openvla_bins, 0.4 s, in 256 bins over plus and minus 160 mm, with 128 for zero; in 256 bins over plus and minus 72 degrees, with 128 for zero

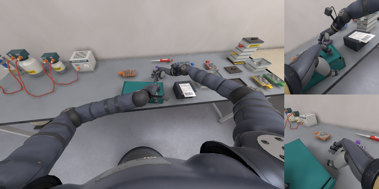R 93 -123 724, -65 60 47, -40 -79 46, 27, tips 15 25 124, 24 67 125, 6 67 125, -10 40 66, -22 39 59. L 96 6 595, 37 43 82, -18 90 -39, 68, tips 16 -7 125, 23 -87 125, 6 -92 125, -10 -41 65, -21 -40 58. Base. Camera 584, 0 -59 -81

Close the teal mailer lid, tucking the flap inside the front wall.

128 126 129 128 128 128 71 128 128 128 128 128 128 128 128 128 128 128 128 128 128 128 128 137 138 128 128 128 176 128 128 128 128 128 128 128 130 129 128 129 128 128 129 130 128 128 128
